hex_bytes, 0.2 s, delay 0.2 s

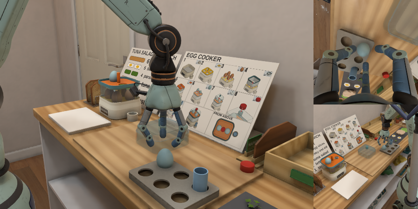R 17 298 663, 0 100 1, 88 -1 47, 52, tips 0 -34 147, 29 17 146, -30 17 147. Base. Camera 395, 0 30 96, 100 0 0

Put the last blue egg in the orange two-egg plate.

7F97FD803800800800A20800800800800800800800800800800800800
